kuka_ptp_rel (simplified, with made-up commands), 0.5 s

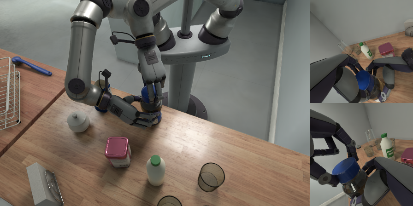R joints 26 44 72 46 73 -46, 511 -282 86, -35 77 -53, 92 38 -6, 68, tips 16 6 137, 26 92 138, 6 89 138, -15 85 134. L joints -60 70 50 -49 71 86, 504 -277 165, 1 0 -100, -98 -20 -1, 55, tips 17 -16 137, 26 -88 138, 5 -88 138, -11 -28 71. Camera 928 -320 654, -61 8 -79, 16 99 -2

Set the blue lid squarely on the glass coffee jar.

R: PTP_REL {A1 0.06, A2 -0.07, A3 0.15, A4 0.07, A5 -0.06, A6 -0.22}
R: GRIP(53.1)
L: PTP_REL {A1 0.48, A2 -3.14, A3 5.40, A4 -0.52, A5 -5.15, A6 -2.91}
L: GRIP(40.5)
